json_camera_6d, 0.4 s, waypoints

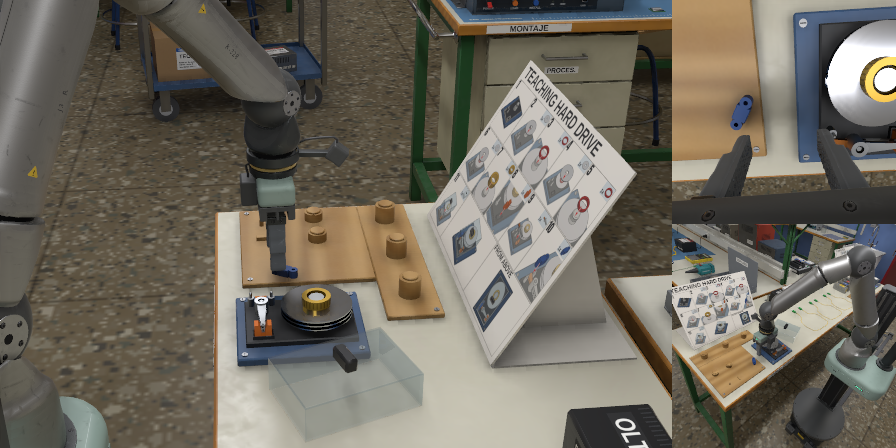R -83 36 1326, 0 89 46, 14 46 -88, 57. Camera 712, 0 -89 -46
{"arm": {"position": [-0.083, 0.036, 1.326], "rotation": [0.991, -0.063, 0.122, 0.137, 0.456, -0.880], "gripper": 0.057}}

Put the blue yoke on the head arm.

{"arm": {"position": [-0.076, 0.020, 1.361], "rotation": [0.606, -0.368, 0.706, 0.796, 0.279, -0.537], "gripper": 0.057}}
